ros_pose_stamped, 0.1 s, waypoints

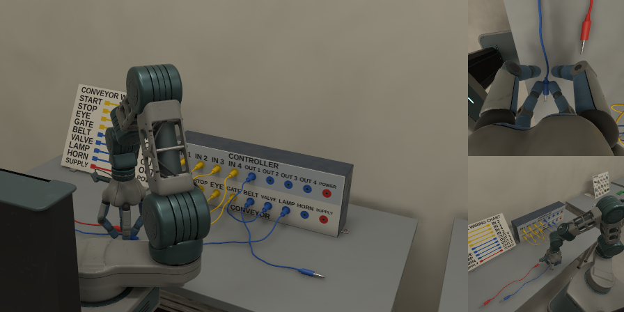R 339 110 866, -1 0 -100, 62 -79 0, 27, tips 0 -27 158, 27 0 157, 0 19 160, -19 0 160. Base. Camera -749 -604 1625, 86 33 -38, 37 -93 5
pose: {position: {x: 0.3388, y: 0.1097, z: 0.8657}, orientation: {x: -0.945, y: -0.326, z: 0.003, w: 0.001}}
gripper: {position: 0.0266}
thumb: {thumb_x: 0.0000, thumb_y: -0.0265, thumb_z: 0.1578}
index: {index_x: 0.0267, index_y: 0.0000, index_z: 0.1574}
middle: {middle_x: 0.0000, middle_y: 0.0191, middle_z: 0.1597}
ring: {ring_x: -0.0187, ring_y: 0.0000, ring_z: 0.1599}
base: {forward: 0.0000, left: 0.0000, turn_left: 0.000}

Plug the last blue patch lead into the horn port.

pose: {position: {x: 0.3580, y: 0.0113, z: 0.8696}, orientation: {x: -0.944, y: -0.331, z: -0.001, w: -0.001}}
gripper: {position: 0.0126}
thumb: {thumb_x: 0.0000, thumb_y: -0.0272, thumb_z: 0.1579}
index: {index_x: 0.0266, index_y: 0.0000, index_z: 0.1575}
middle: {middle_x: 0.0000, middle_y: 0.0046, middle_z: 0.1530}
ring: {ring_x: -0.0048, ring_y: 0.0000, ring_z: 0.1538}
base: {forward: 0.0005, left: 0.0000, turn_left: 0.000}
